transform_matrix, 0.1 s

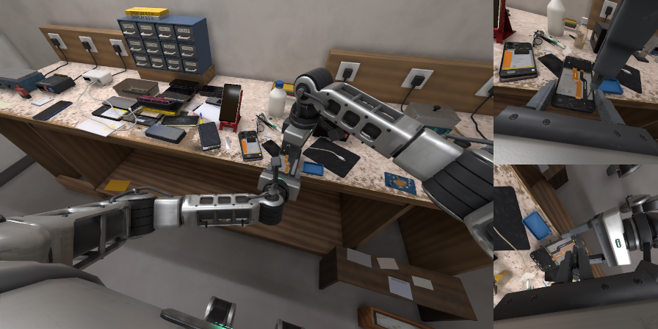R 512 -10 118, 0 0 -100, -95 31 0, 11. L 526 6 39, 92 -9 -37, -10 -99 -1, 74. Camera 116 21 507, 64 18 -75, 27 -96 0
right matrix: -0.313 -0.950 -0.003 0.512 -0.950 0.313 0.004 -0.010 -0.003 0.004 -1.000 0.118; gripper: 0.011
left matrix: 0.370 -0.101 0.923 0.526 -0.043 -0.995 -0.091 0.006 0.928 -0.006 -0.373 0.039; gripper: 0.074

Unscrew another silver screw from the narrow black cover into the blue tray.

right matrix: -0.312 -0.950 -0.003 0.512 -0.950 0.312 0.004 -0.010 -0.003 0.004 -1.000 0.115; gripper: 0.000
left matrix: 0.367 -0.101 0.925 0.525 -0.042 -0.995 -0.092 0.006 0.929 -0.005 -0.370 0.039; gripper: 0.064
